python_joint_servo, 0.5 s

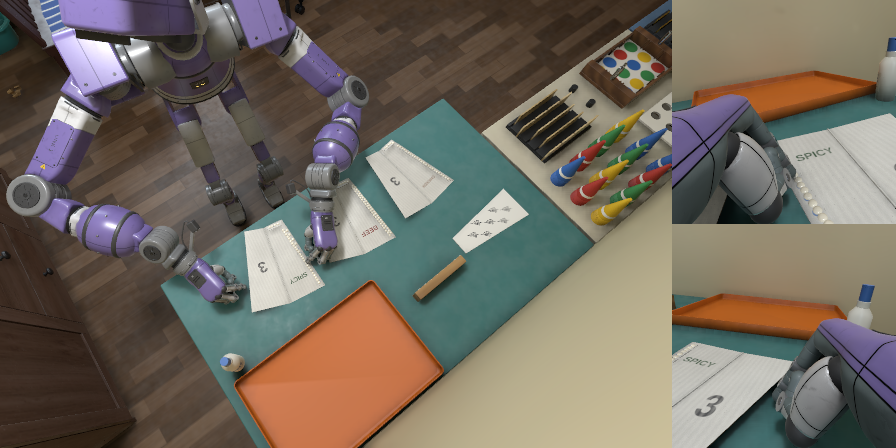R joints 92 57 -76 106 32 -27 80, 607 -132 21, 23 53 -81, 96 0 28, 0, tips 21 44 80, 17 48 125, 6 44 75, -10 40 66. L joints 71 37 -47 103 29 -43 60, 620 54 13, 25 -53 -81, -96 0 -29, 0, tips 21 -44 80, 17 -47 124, 7 -44 74, -10 -40 66. Torso joints 304. Base. Camera 905 -21 1021, -32 17 -93, 46 89 1
right.servo_j([1.612, 1.001, -1.331, 1.845, 0.560, -0.470, 1.392])
right.gripper.move(0.000)
right.move_thumb(0.021, 0.044, 0.080)
right.move_index(0.017, 0.048, 0.125)
right.move_middle(0.006, 0.044, 0.075)
right.move_ring(-0.010, 0.040, 0.066)
left.servo_j([1.245, 0.637, -0.821, 1.793, 0.507, -0.752, 1.052])
left.gripper.move(0.000)
left.move_thumb(0.021, -0.044, 0.080)
left.move_index(0.017, -0.047, 0.124)
left.move_middle(0.007, -0.044, 0.074)
left.move_ring(-0.010, -0.040, 0.066)
torso.move(0.304)
base.move(0.000, 0.000, 0.000)

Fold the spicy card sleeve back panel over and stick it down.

right.servo_j([1.585, 0.956, -1.312, 1.829, 0.517, -0.493, 1.412])
right.move_ring(-0.010, 0.040, 0.067)
left.servo_j([1.240, 0.631, -0.830, 1.775, 0.507, -0.751, 1.047])
left.move_thumb(0.022, -0.044, 0.081)
left.move_index(0.016, -0.050, 0.125)
